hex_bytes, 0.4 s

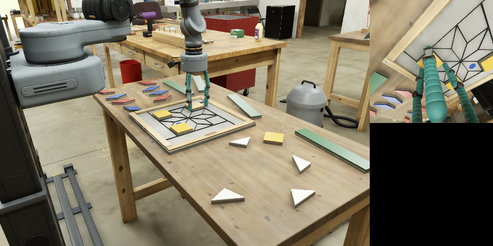R 24 418 1056, 0 100 0, 52 0 -86, 71. Base. Camera 451, -2 43 90, 100 4 0

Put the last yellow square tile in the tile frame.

8028097D78008008005B6800800800
